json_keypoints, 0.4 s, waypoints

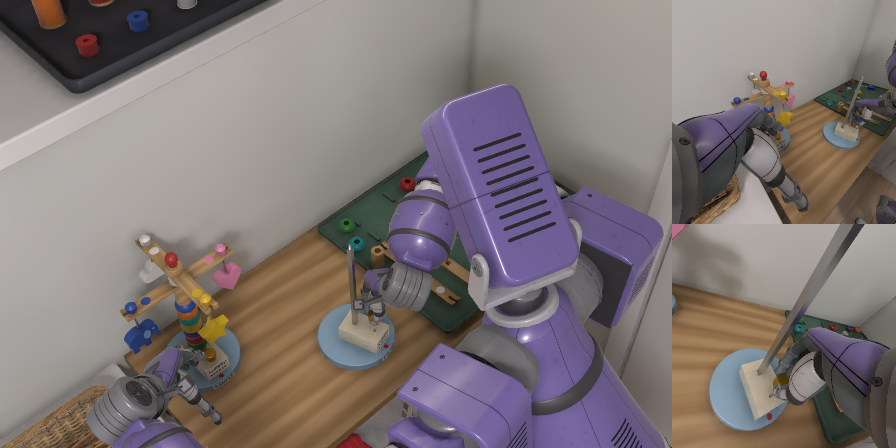R 388 -53 88, 8 11 -99, 77 -64 -1, 14, tips 14 31 124, 24 59 125, 6 62 125, -10 43 56. L 423 323 268, -25 -43 -87, -87 50 0, 96, tips 15 12 123, 21 -106 124, 4 -106 125, -13 -107 122. Base. Camera -219 680 1344, 47 -50 -72, -77 -63 -6
{"right": {"points": [378.5, -65.4, 206.8, 374.4, -41.7, 87.9, 400.9, -63.6, 87.6], "thumb": [14.4, 31.1, 124.1], "index": [23.8, 58.7, 125.0], "middle": [6.1, 62.1, 124.7], "ring": [-9.9, 42.7, 55.7]}, "left": {"points": [452.6, 374.5, 371.7, 372.5, 351.8, 267.6, 472.8, 293.7, 267.6], "thumb": [15.1, 12.0, 123.1], "index": [21.1, -105.7, 124.2], "middle": [4.0, -106.2, 125.3], "ring": [-12.5, -106.9, 121.5]}, "base": [0.0, 0.0, 0.000]}

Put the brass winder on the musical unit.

{"right": {"points": [376.8, -43.0, 205.1, 369.7, -35.8, 85.1, 384.6, -49.2, 85.1], "thumb": [17.6, 50.6, 117.7], "index": [21.8, 45.7, 120.0], "middle": [5.7, 53.8, 121.0], "ring": [-9.9, 42.6, 55.8]}, "left": {"points": [452.7, 374.5, 371.0, 372.4, 351.8, 267.0, 472.8, 293.7, 266.9]}, "base": [-0.1, 0.0, 0.000]}
